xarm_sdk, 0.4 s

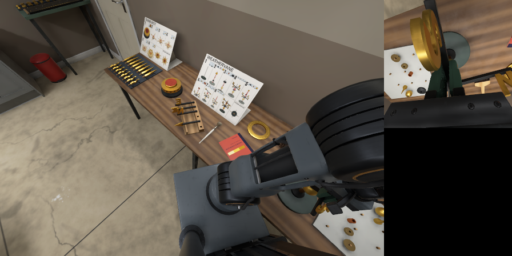R -32 -314 250, -3 8 -100, 89 46 1, 9. Base. Camera 7 151 786, 52 -12 -84, -22 -98 0
arm.set_servo_cartesian([-32.1, -314.3, 250.1, 179.3, -4.9, 117.1])
arm.set_gripper_position(80)
base.move(0.0, 0.0, 0.0)

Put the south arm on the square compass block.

arm.set_servo_cartesian([-65.0, -356.6, 244.0, 180.0, -0.1, 123.0])
arm.set_gripper_position(0)
base.move(0.3, 0.0, 0.0)
